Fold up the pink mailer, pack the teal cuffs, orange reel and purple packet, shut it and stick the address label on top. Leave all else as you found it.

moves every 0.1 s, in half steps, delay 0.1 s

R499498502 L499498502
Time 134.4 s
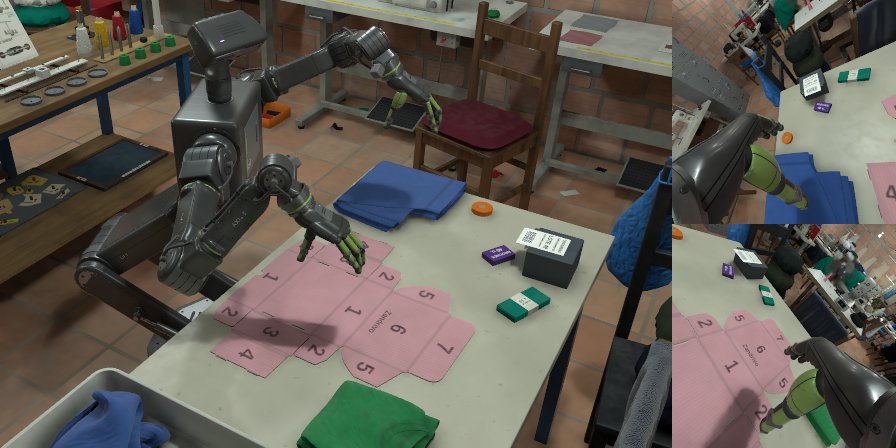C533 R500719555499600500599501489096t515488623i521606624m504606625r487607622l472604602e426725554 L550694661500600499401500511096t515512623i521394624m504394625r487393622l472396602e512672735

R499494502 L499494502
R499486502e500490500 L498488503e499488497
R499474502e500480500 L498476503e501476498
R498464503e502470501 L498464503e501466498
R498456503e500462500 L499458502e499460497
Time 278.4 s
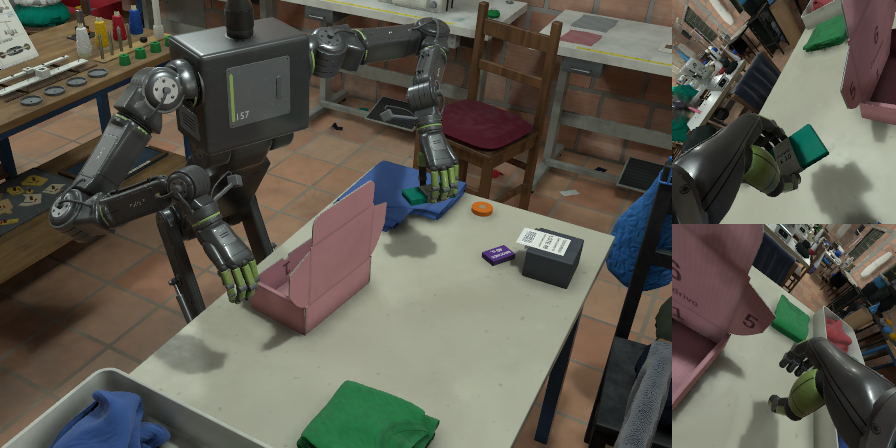C533 R455725540499600500576501436044t515517624i521577625m504577625r487577622l472579610e369707574 L560721628500600500466500594049t516486624i521422626m504422626r487422621l473410609e565661726

B492504492
B480512478
B467520463
B457526453
B454527451
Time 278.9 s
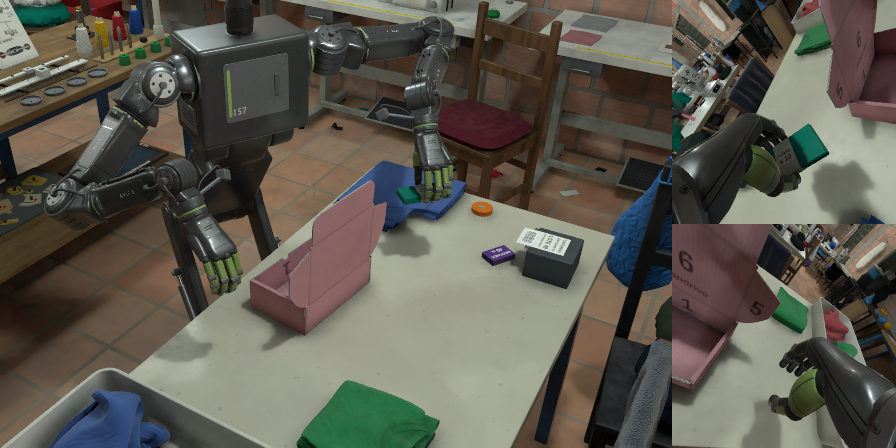C533 R444725551500600501571501430044t515517624i521577625m504577625r487577622l472579610e363707588 L556721630500600500474500596049t516486624i521422626m504422626r487422621l473410609e568660728

B456526453
B465521461
B477514474
B490506488
B491503490
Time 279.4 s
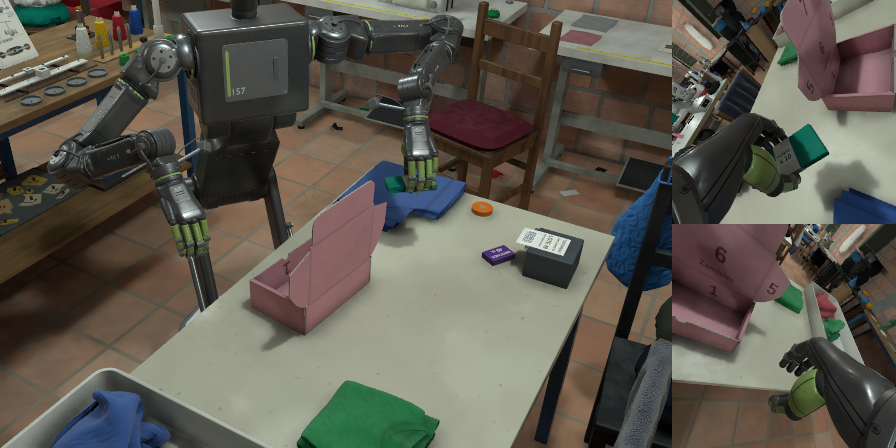C533 R428724576500600500561500421044t515517624i521577625m504577625r487577622l472579610e352707625 L550721639500600499487501599049t516486624i521422626m504422626r487422621l473410609e576661731

B479506478
B463512463
B452516454
B448517451
B452516454
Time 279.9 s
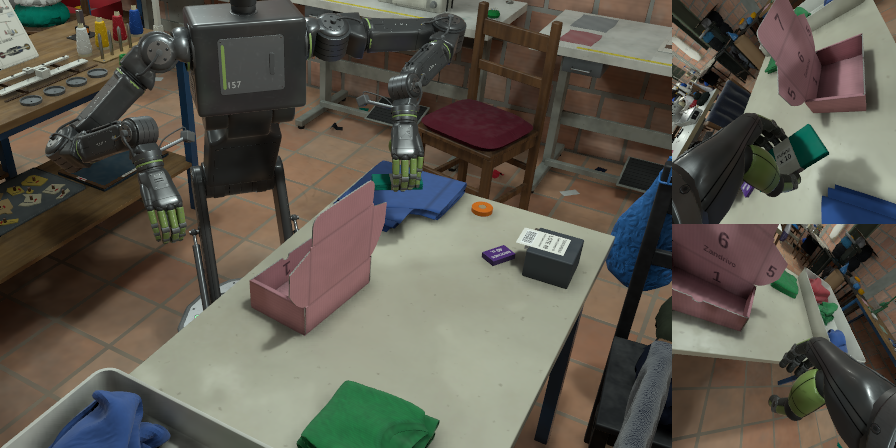C533 R412725595500600500551500414045t515517624i521577625m504577625r487577622l472579610e343707651 L540720644500600500499500600049t516486624i521422626m504422626r487422621l473410609e577660734

B462513463
B475508475
hold
hold
hold
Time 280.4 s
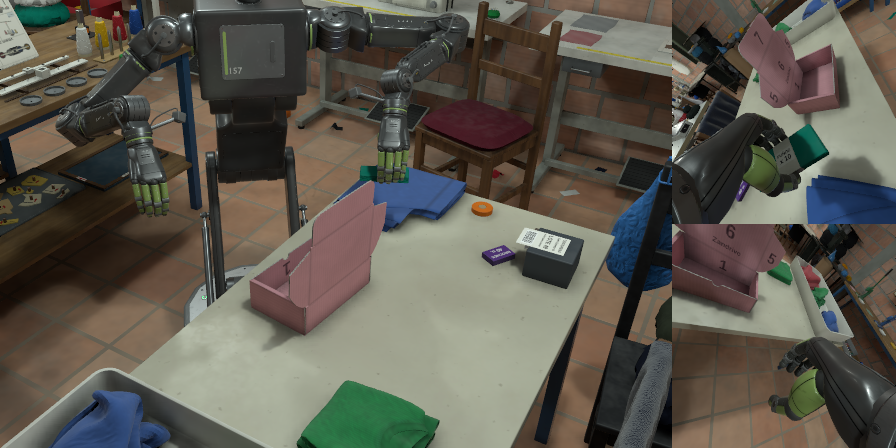C533 R402725615500600500542500409045t515517624i521577625m504577625r487577622l472579610e339707681 L535721650500600500509500600049t516486624i521422626m504422626r487422621l473410609e580661735

hold
hold
Lt498489499i499505499m501503499r501502500
hold
hold
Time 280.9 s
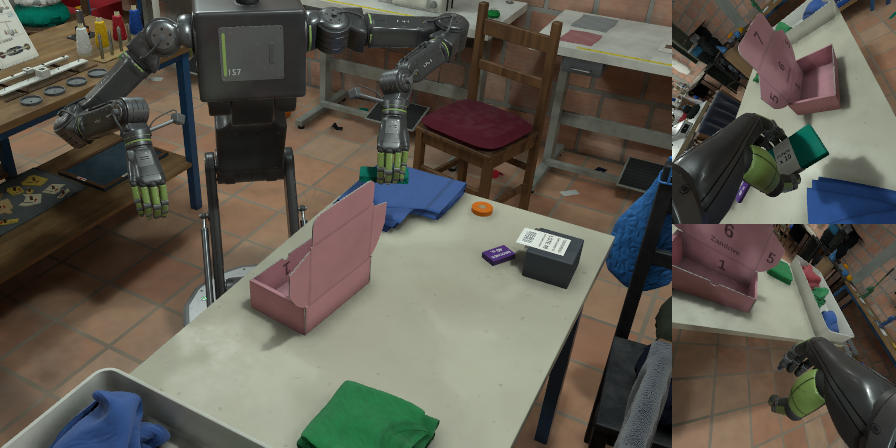C533 R402725614500600500542500409045t515517624i521577625m504577625r487577622l472579610e338707680 L535721650500600500509500600049t515486624i521422625m504422625r488422621l473410609e580661736

hold
hold
L478510490500492500500
L459522474500482500500
L445524452500472500500t501489499m500503499r500502500
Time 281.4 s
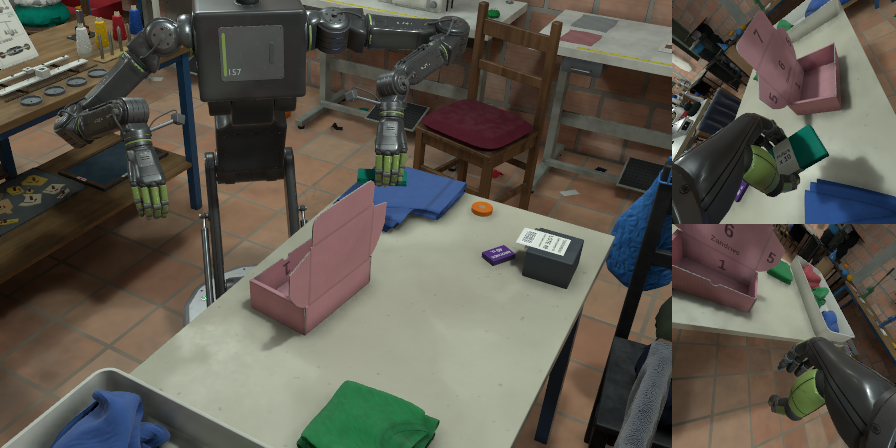C533 R402725614500600500542501409045t515517624i521577625m504577625r487577622l472579610e338707680 L533722648500600500506500600049t514486624i520422625m505422625r488422622l473410609e580662733

L439520430500466500500
L438514416500464500500
L442508412501464498500
L443502410499464497500e438540372
L442502412498464499500e428530380
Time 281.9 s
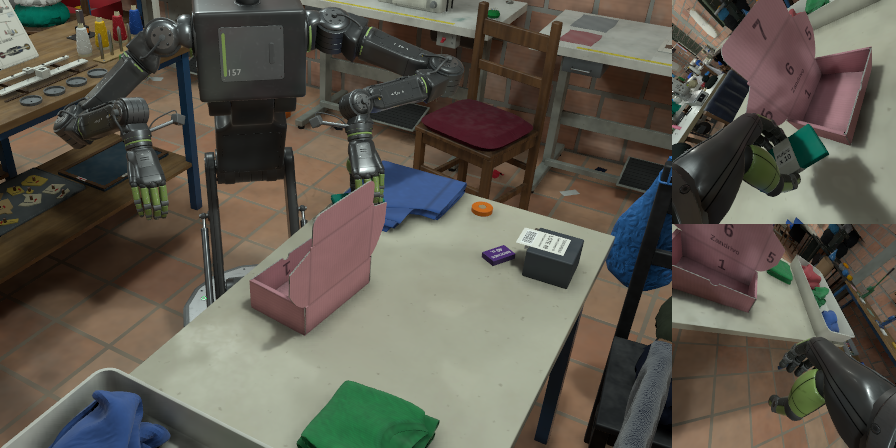C533 R402725613500600501542501409045t515517624i521577625m504577625r487577622l472579610e338707680 L516728627500600501473499596049t515485624i520422625m504421625r488422622l473410609e572677701

L442502412498464499500e419526391
L445504411498466499500e410520400
L445504411498466499500e405512408
L445506411500464500500
L445504411500464500500
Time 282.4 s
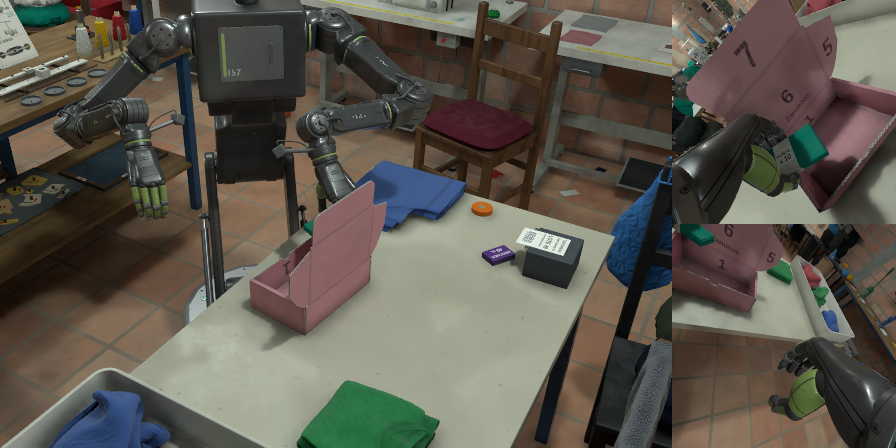C533 R402725613500600500542501409045t515517624i521577625m504577625r487577622l472579610e338707680 L503729604500600500445500584049t515485624i520422625m504421625r488422622l473410609e550683673

L445506411498466499500
L451524421498470499500
L462544434497474501500
L477566459497484501500
L491578483498494499500
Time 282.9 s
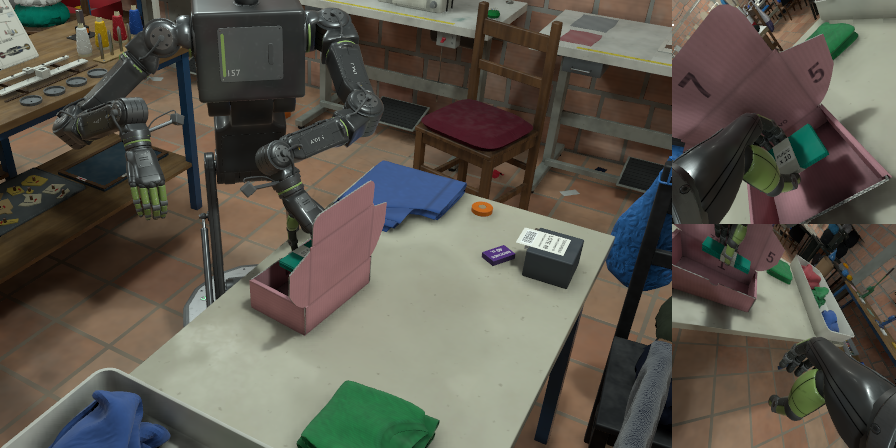C533 R402725613500600500542501409045t515517624i521577625m504577625r487577622l472579610e338707680 L488737581500600501421499562049t515485624i520422625m504421625r488422622l473410609e519684657

L500580496e466524503
L502572501497500501500
L503558502
L501546503
L502536501
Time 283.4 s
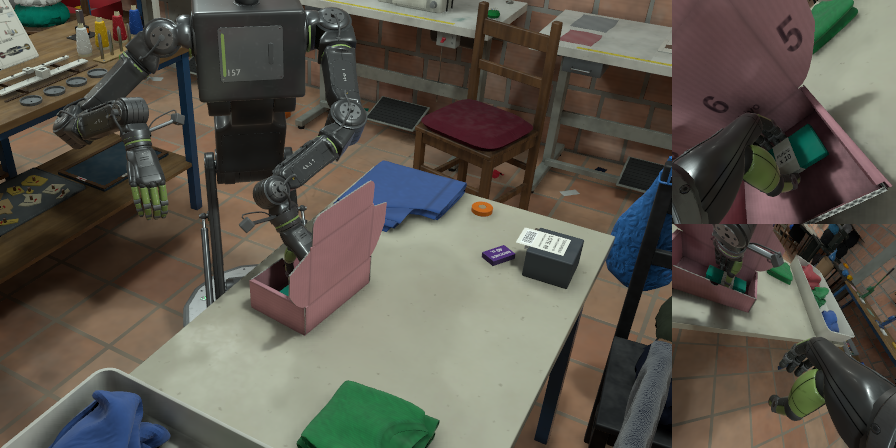C533 R402725613500600500542501409045t515517624i521577625m504577625r487577622l472579610e338707680 L488756580500600500421500561049t515485624i520422625m504421625r488422622l473410609e509691658

L501530503t501492499i500504500m500502500
L502518504t500497500i500501500m500501500r500501500
Lt500501500i500499500m500499500r500499500l500499500
Lt499503500i500497500m500497500r500496500l500497499
Lt500505500i500495500m500495500r500494500l500495498
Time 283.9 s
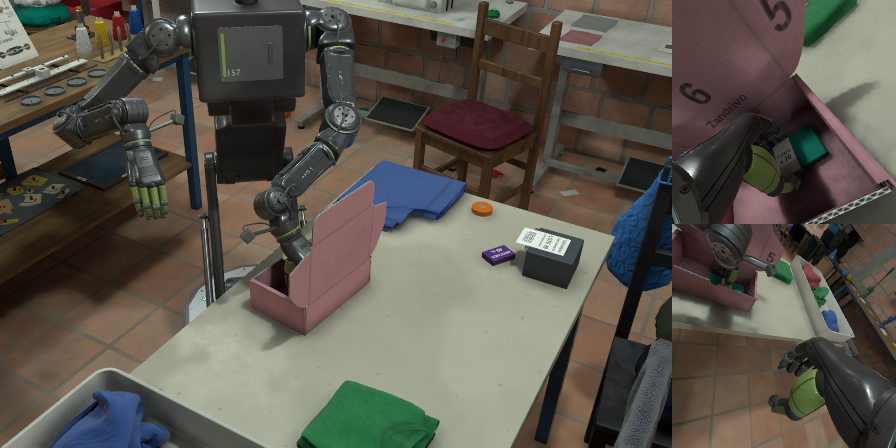C533 R402725613500600501542501409045t515517624i521577625m504577625r487577622l472579610e338707680 L488762580500600500421500561052t516487625i520420625m504420625r488421622l473410609e506694659

Lt500510500i500490500m500490500r500489500l500492497
Lt500508500m500492500l500496499
Lr500495500l500501500
Lt500501500l500505502
hold
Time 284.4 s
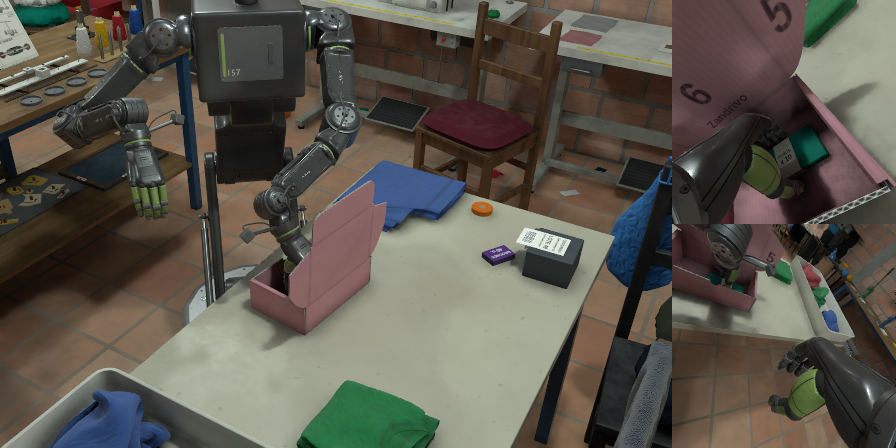C533 R402725613500600500542501409045t515517624i521577625m504577625r487577622l472579610e338707680 L488762580500600500421500561071t515497625i520410625m504410625r488410622l473407608e506694659

hold
hold
hold
Li501500500
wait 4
L502498504
hold
hold
hold
L502472504
L502442504
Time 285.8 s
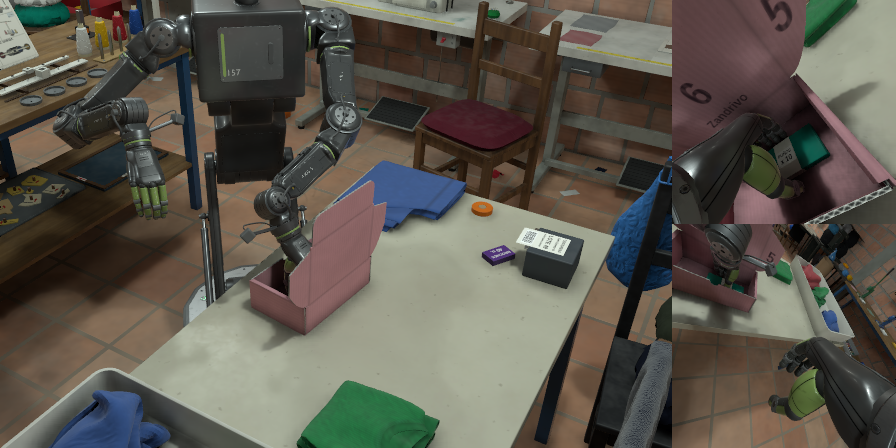C533 R402725613500600500542501409045t515517624i521577625m504577625r487577622l472579610e338707680 L488762580500600500421500561071t515497625i521410625m504410625r488410622l473410609e507694659

L503414502
L504402505
L508394514e537456487
L516402528t500506500i500494500m500493500r500494500l499493497e550460497
L533428556e573482514
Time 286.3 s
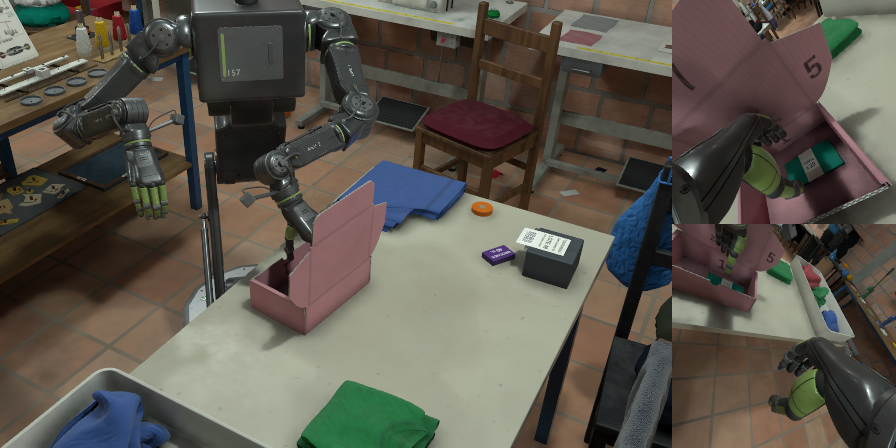C533 R402725613500600501542501409045t515517624i521577625m504577625r487577622l472579610e338707680 L488740581500600499421501561071t515497625i521410625m504410625r488410622l473410609e516686657

L548458581e589500530
L559480594e593508542
L560488597
L559494598
L558496600
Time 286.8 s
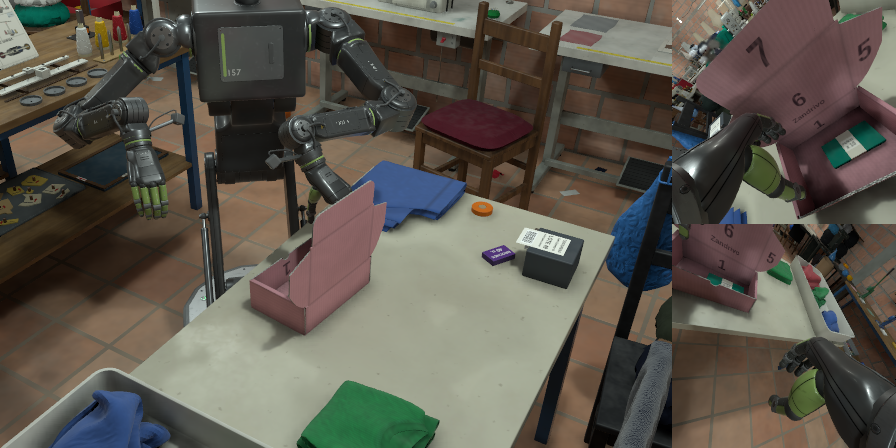C533 R402725613500600500542501409045t515517624i521577625m504577625r487577622l472579610e338707680 L502728603500600499421501561084t515503625i521404625m504404625r488404622l473407608e539685666

L557494597
L557494597e572494567
L559494598
L560496597
L565496591
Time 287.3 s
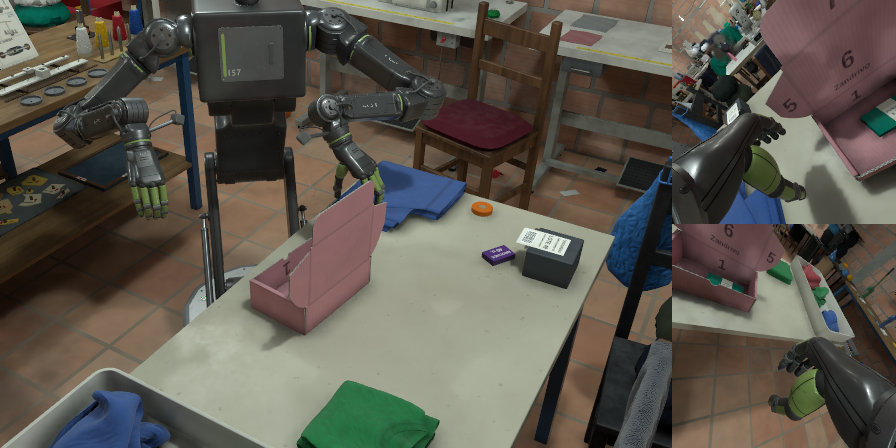C533 R402725613500600501542501409045t515517624i521577625m504577625r487577622l472579610e338707680 L517727629500600499421501561084t515503625i521404625m504404625r488404622l473406608e560685684

L573496586
L580496578
L585498569502500501500
L592500560
L597502551
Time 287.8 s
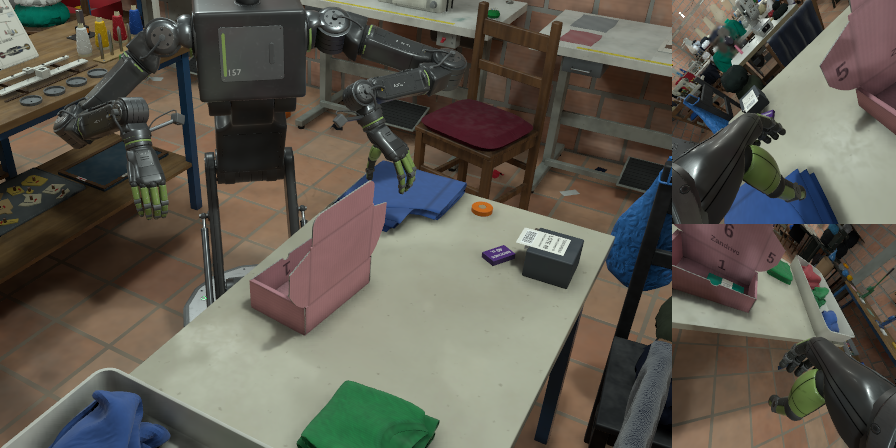C533 R402725614500600500542501409045t515517624i521577625m504577625r487577622l472579610e338707680 L536726648500600499421501561084t515503625i521404625m504404625r488404622l473406608e576677712

L599502548
L600502546
L600500546
L598500547
L599500548e481446577
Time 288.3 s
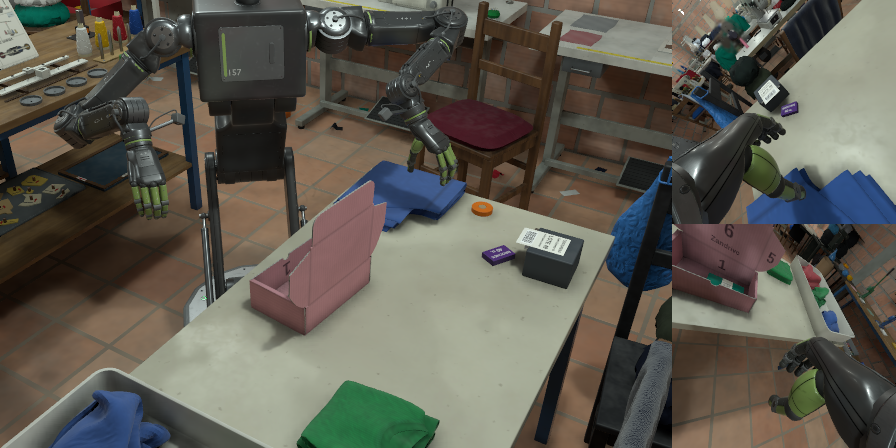C533 R402725614500600500542501409045t515517624i521577625m504577625r487577622l472579610e338707680 L563727661500600500421500561084t515503625i521404625m504404625r488404622l473406608e579658741

L598502547e479456564
L599502545e480458551
L599502545
L599504545
L595510543
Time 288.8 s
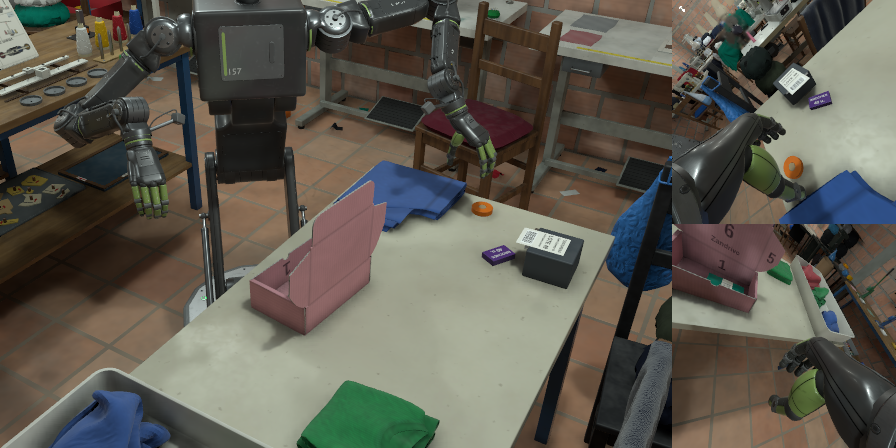C533 R402725614500600500542501409045t515517624i521577625m504577625r487577622l472579610e338707680 L593728675500600500421500561084t515503625i521404625m504404625r488404622l473406608e574645757

L572538532
L545566521
L518570508
L503556502
L498530499
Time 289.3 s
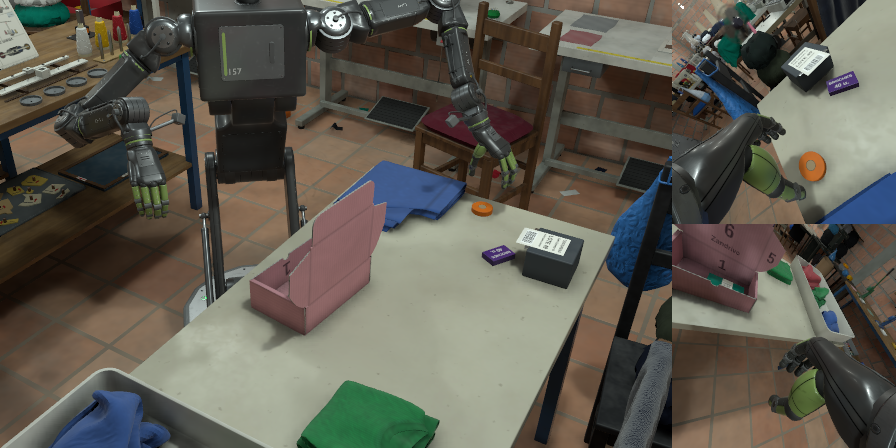C533 R402725614500600500542501409045t515517624i521577625m504577625r487577622l472579610e338707680 L608741681500600500421500561084t515503625i521404625m504404625r488404622l473406608e575646756

hold
L496498500
hold
L497500501
L497516501
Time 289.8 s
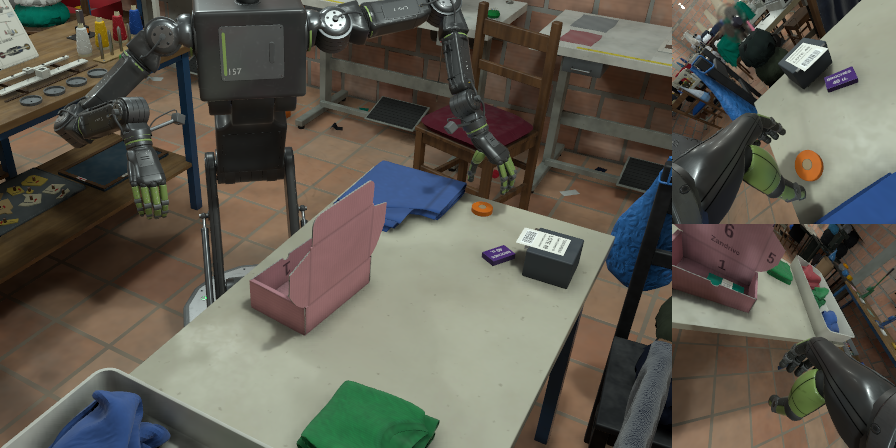C533 R402725614500600500542501409045t515517624i521577625m504577625r487577622l472579610e338707680 L607744681500600500421500561084t515503625i521404625m504404625r488404622l473406608e576648754

L496536500t500496500i500504500m500505500r500504500l499500500
L494546499
L494546499t500496500
L496544500t500497500i500502500m500501500l500498499
L497544501t500501500i499500500r500501500l500498499
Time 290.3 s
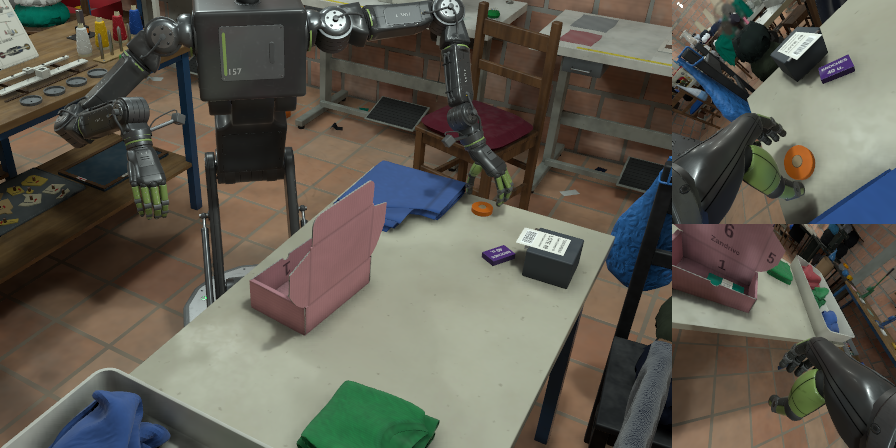C533 R402725614500600500542501409045t515517624i521577625m504577625r487577622l472579610e338707680 L607755681500600500421500561075t515498625i521408625m504408625r488407622l472409608e577653750

L497540501t500496500i500503500m500502500
L497532501t499500500i499500500m500501500
L497518501i500499500
Li500499500m500499500
Lt500501500
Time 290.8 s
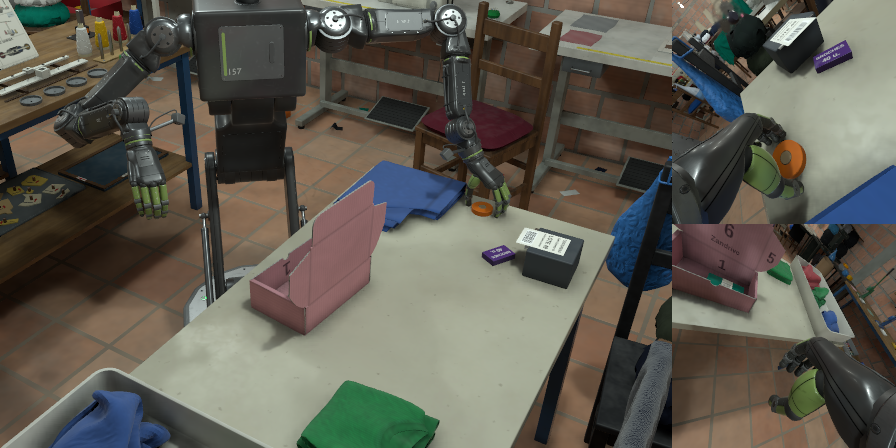C533 R402725614500600500542501409045t515517624i521577625m504577625r487577622l472579610e338707680 L607763680501600500421501561072t515497625i521409625m504410625r488408622l473410609e579658745

Lm500498501
Lt500497500i500505500m500505501r500504500l499504500
L499498502l499504500
L496494502i500505500r500504500l499502500
L496494502t500497500i500505500m500505500r500505500l499498499
Lt500497500i500505500m500505500r500505500l499497498
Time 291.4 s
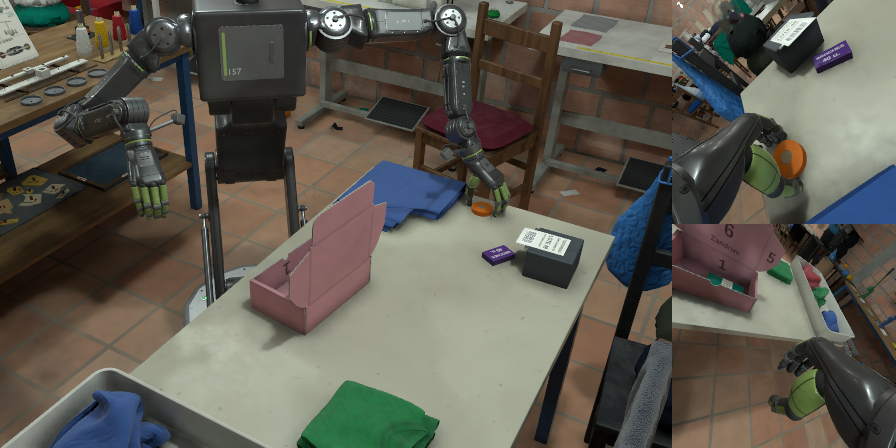C533 R402725614500600500542501409045t515517624i521577625m504577625r487577622l472579610e338707680 L607763681501600500421501561065t515494625i521414625m504414625r488412622l473417611e579657745

Lt500497500i500505500m500505500r500505500l499497498
L500496500t500497500i500505500m500505500r500505500l499492498
Lt500496500i500505500m500505500r500505500
Lt500496500i500505500m500505500r500505500
Lt500501500i501500500m500505500r500505500
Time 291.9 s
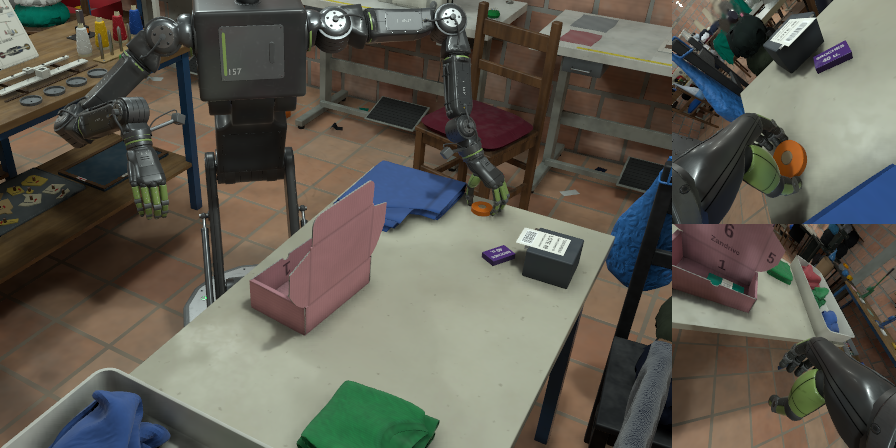C533 R402725614500600500542501409045t515517624i521577625m504577625r487577622l472579610e338707680 L607762681500600500421500561054t515491625i521421626m504421626r488420622l472412610e579657745

Lt500498500i500501500m500501500r500506500
Lt500493499i500503499m500500499
Lt501487499i500506499m500501499
Lm500503499
Lt500488499i500508499m500505499r500501500
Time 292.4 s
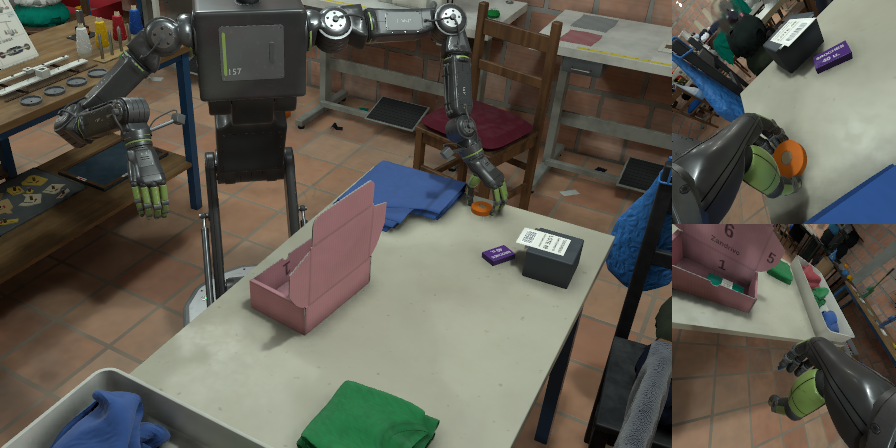C533 R402725614500600500542501409045t515517624i521577625m504577625r487577622l472579610e338707680 L607762681500600500421500561052t515489624i521422625m504422625r488427622l472410609e579657745

L496496500
Lr500501500
hold
hold
L498474499
L498446499
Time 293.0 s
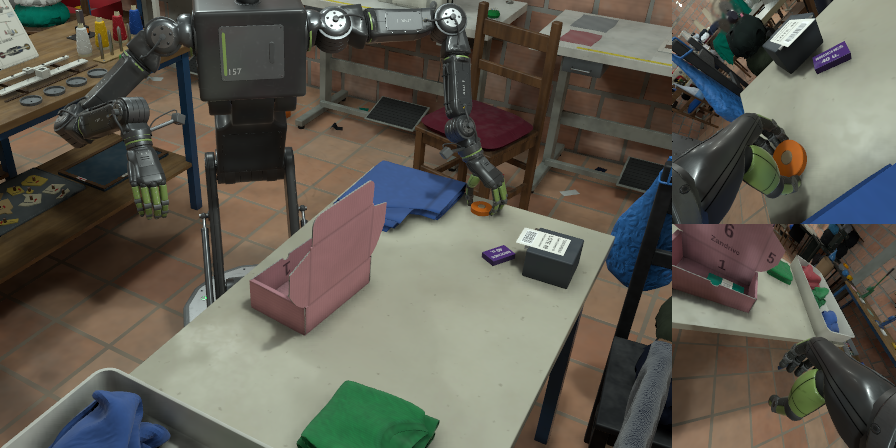C533 R402725614500600500542501409045t515517624i521577625m504577625r487577622l472579610e338707680 L606762681500600500421500561051t515489624i521422625m504423625r488429622l472410609e579657745

L497422501
L495408501
L484400495e481462545
L467406486
L437432473
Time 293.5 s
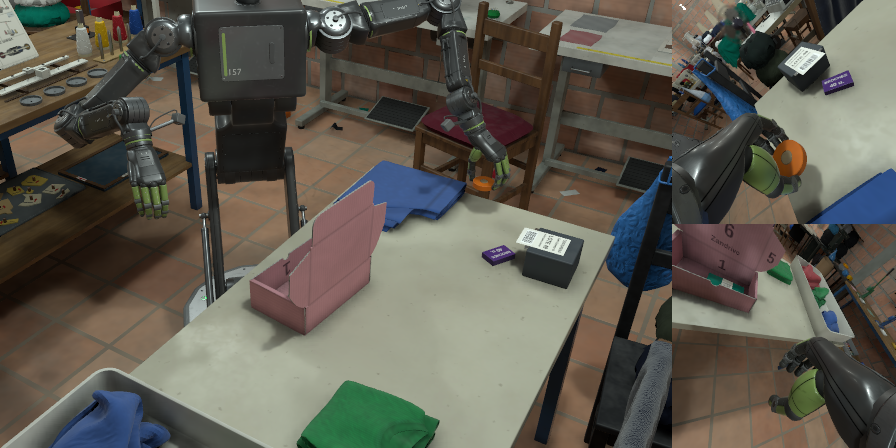C533 R402725614500600500542501409045t515517624i521577625m504577625r487577622l472579610e338707680 L604739680501600500421500561051t515489624i521422625m504423625r488429622l472410609e575648755

L414462462
L403482456
L400486454
L400488454
L400488454
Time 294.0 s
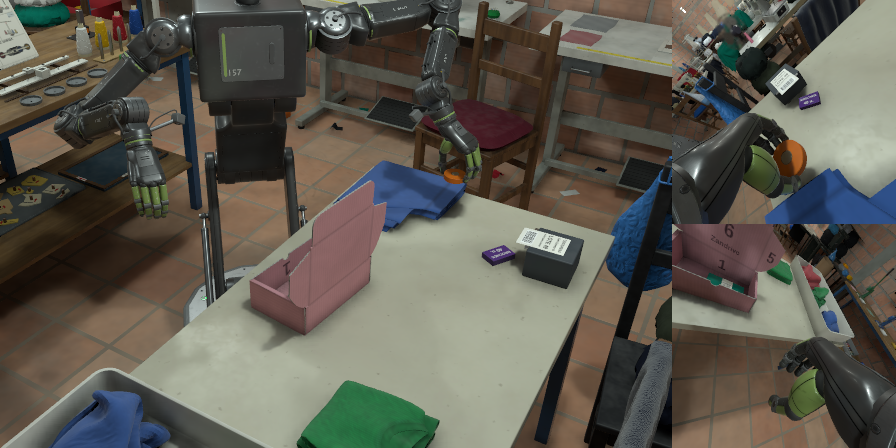C533 R402725614500600500542501409045t515517624i521577625m504577625r487577622l472579610e338707680 L581731669501600500421501561051t515489624i521422625m504423625r488429622l472410609e576649753

L400488457
L400488457
L399488456
L400488457e499558398
L403488456
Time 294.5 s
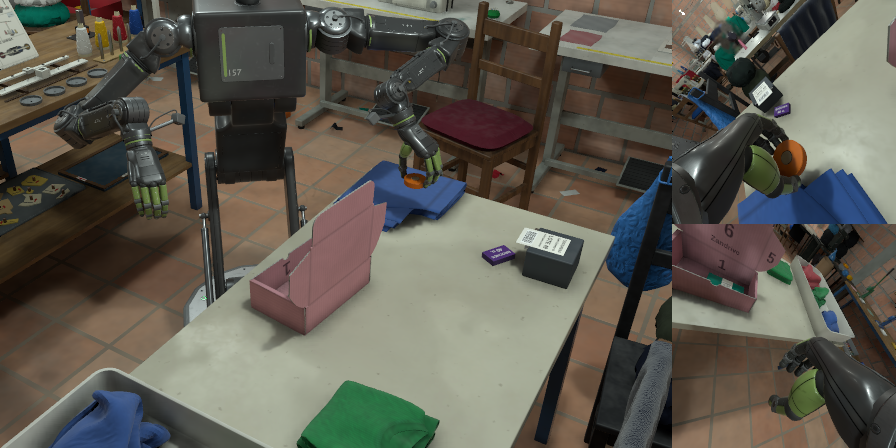C533 R402725614500600500542501409045t515517624i521577625m504577625r487577622l472579610e338707680 L553729657500600500421500561051t515489624i521422625m504423625r488429622l472410609e580664734

L402488453t502488499i499508499
L405492448
L409492441
L415494431
L424498424e441528394
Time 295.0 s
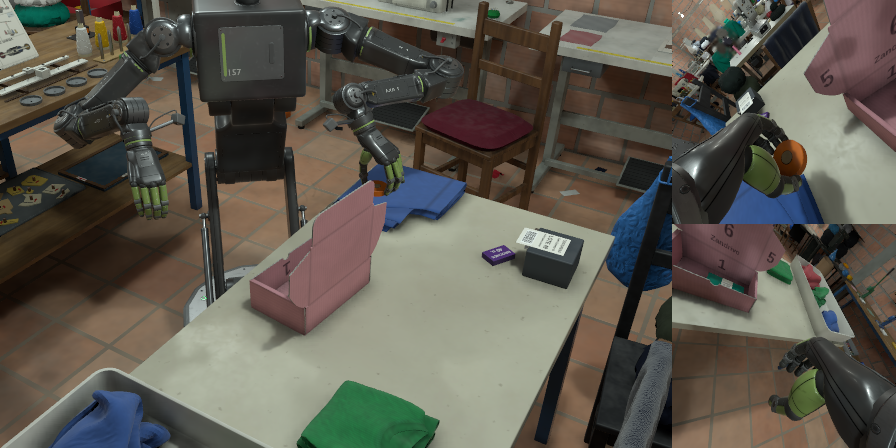C533 R402725613500600501542501409045t515517624i521577625m504577625r487577622l472579610e338707680 L528726642500600500421500561051t516489624i521422625m504423625r488429622l472410609e573679703

L433502415e437516404
L441504411t499488499
L443504410
L445504411
L444504408
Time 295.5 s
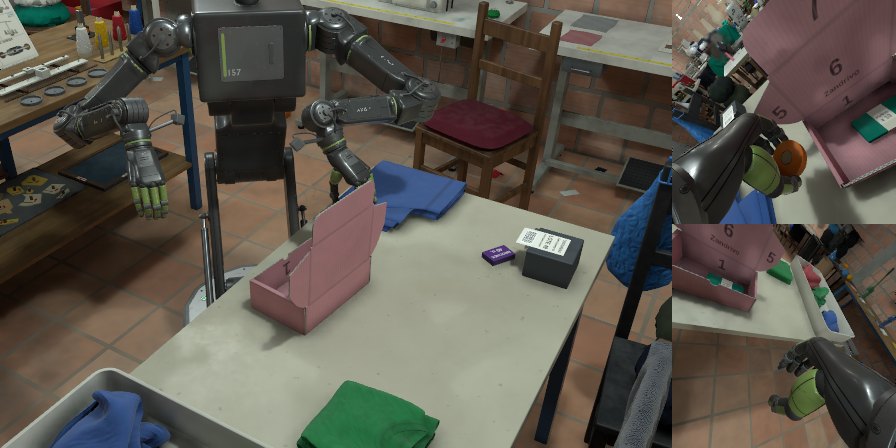C533 R402725613500600500542501409045t515517624i521577625m504577625r487577622l472579610e338707680 L511728618500600500420500561051t515489624i521422625m504423625r488429622l472410609e555684678

L444504408
L446506409e420490442
L446506409e415486447
L448508410e408490452
L450518414e406492460
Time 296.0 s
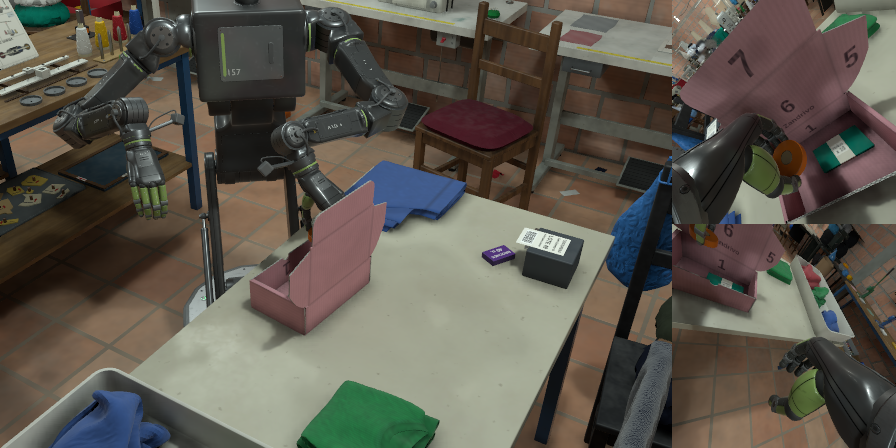C533 R402725613500600500542501409045t515517624i521577625m504577625r487577622l472579610e338707680 L495730593500600501420499561051t515489624i521422625m504423625r488429622l472410609e533683662

L464542438
L479564460
L494574483
L502572497
L505562503
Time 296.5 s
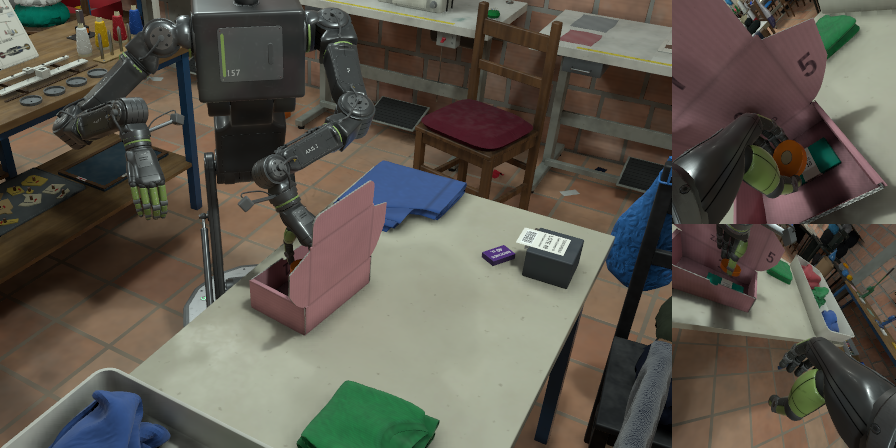C533 R402725613500600500542501409045t515517624i521577625m504577625r487577622l472579610e338707680 L488744580500600501420500561051t515489624i521422625m504423625r488429622l472410609e514685656

L502548504
L502540504
L501532503t500491500i500506500m500504500
L501520503t500497500i500502500m500501500
Lt500501500i500499500m500499500r500499500l500499500
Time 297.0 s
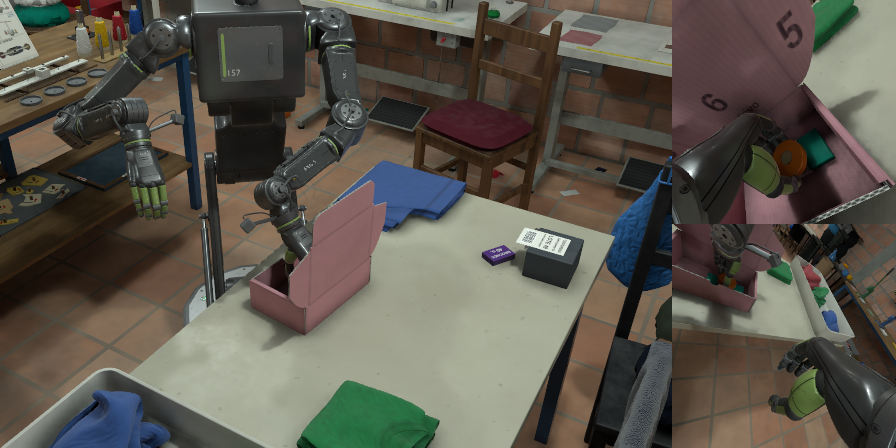C533 R402725613500600500542501409045t515517624i521577625m504577625r487577622l472579610e338707680 L488756580500600500421500561052t515489624i521422625m504423625r488429622l472410609e510691658

L503498502t500503500i500497500m500497500r500496500l500497499
Lt500505500i500495500m500495500r500494500l500495498
Lt500509500i500489500m500488500r500486501l500493497
Lt500505500i500491500r500486500l500497499
Lr500488499l500501500
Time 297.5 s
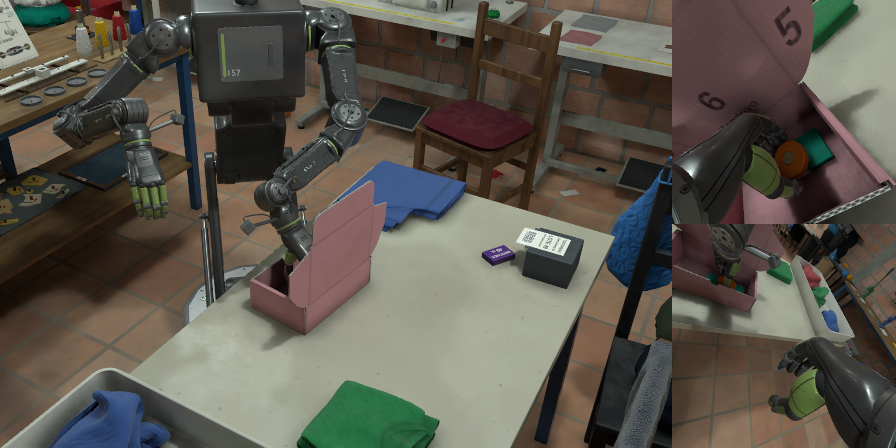C533 R402725613500600500542501409045t515517624i521577625m504577625r487577622l472579610e338707680 L488757580500600500421500561069t515497625i521413626m504413626r488418623l472405607e510692658

Lt500499500l500503501
hold
hold
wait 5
L504498505
hold
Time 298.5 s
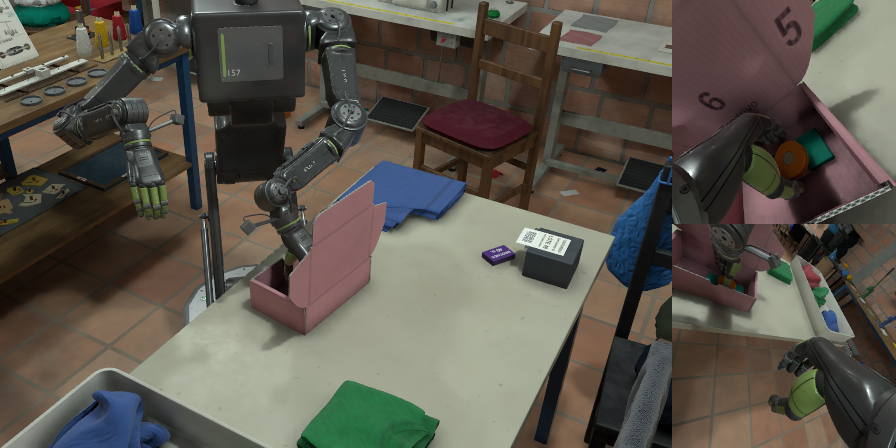C533 R402725613500600500542501409045t515517624i521577625m504577625r487577622l472579610e338707680 L488757580500600500421500561072t515497624i521410625m504409626r488409621l472407608e510692658

hold
hold
L501472503
L501444503e517472491
L502418501e523460488
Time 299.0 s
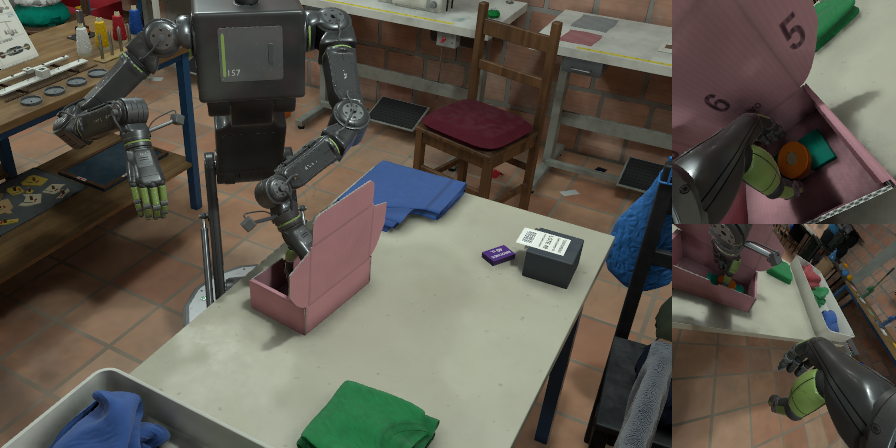C533 R402725613500600501542501409045t515517624i521577625m504577625r487577622l472579610e338707680 L488753580500600500421500561072t515497624i521410625m504409626r488409621l472407608e511691658

L507408504e525462489
L524408514500494500500e536464493
L546420524500486500500t500506500i500493500m500494500r500494500l500495498
L572450535497480501500t500511500i500488500m500488500r500488500l500491496
L591480543497476501500t500510500
